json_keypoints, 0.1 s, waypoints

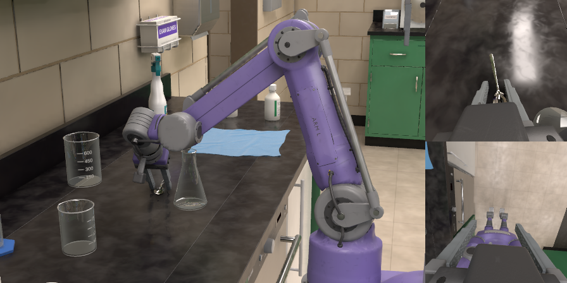R 348 39 369, 0 0 -100, 0 -100 0, 80. L 157 662 15, 59 8 -80, 13 -99 0, 32. Camera -1242 85 578, 91 28 -29, 29 -96 -2
{"right": {"points": [347.7, 38.9, 489.0, 347.7, 89.0, 369.1, 347.8, -11.0, 369.0]}, "left": {"points": [85.4, 652.7, 110.8, 159.9, 636.3, 14.7, 153.3, 687.6, 14.7]}}

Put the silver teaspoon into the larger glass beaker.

{"right": {"points": [347.8, 39.7, 489.3, 347.7, 89.7, 369.3, 347.8, -10.3, 369.3]}, "left": {"points": [86.2, 652.3, 111.5, 157.8, 652.1, 14.8, 155.1, 671.9, 14.8]}}
